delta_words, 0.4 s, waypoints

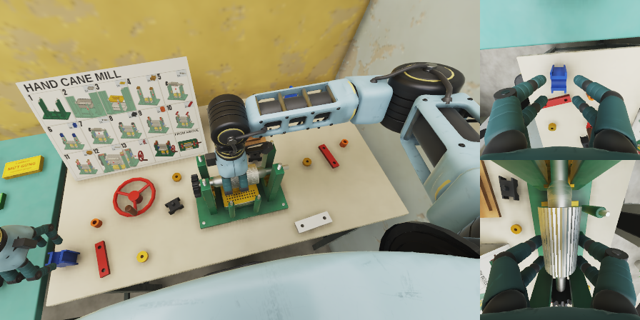R -19 518 245, 0 100 0, 22 0 -97, 45, tips 19 -30 130, 19 31 131, -19 31 131, -19 -30 131. L -450 563 69, 0 100 0, -15 0 99, 39, tips 18 28 131, 19 -28 131, -19 -28 131, -19 28 131. Base. Camera 652, 0 87 50, 100 0 0

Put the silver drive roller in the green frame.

R down 25 near 1 ccw 1 close 15t500527491i500458481m500458481r500541481 L near 1 tipaway 0 open 1m500500500r500500500 B500500500
